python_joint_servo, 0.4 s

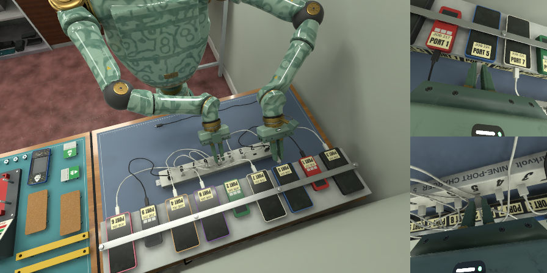R joints 73 -7 -109 73 51 -87 129, 521 86 69, 71 0 -71, 0 100 0, 15. L joints 85 49 -109 97 45 -53 -85, 601 275 130, 70 0 -71, 0 -100 0, 11. Torso joints 389. Base. Camera 805 -52 832, -45 13 -88, 30 95 -1
right.servo_j([1.275, -0.119, -1.906, 1.279, 0.886, -1.525, 2.247])
right.gripper.move(0.015)
left.servo_j([1.489, 0.861, -1.895, 1.697, 0.778, -0.931, -1.490])
left.gripper.move(0.011)
torso.move(0.389)
base.move(0.000, 0.000, 0.000)

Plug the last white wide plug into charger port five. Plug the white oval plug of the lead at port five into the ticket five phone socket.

right.servo_j([1.261, -0.130, -1.916, 1.234, 0.868, -1.483, 2.228])
right.gripper.move(0.000)
left.servo_j([1.484, 0.838, -1.893, 1.648, 0.775, -0.901, -1.508])
left.gripper.move(0.000)
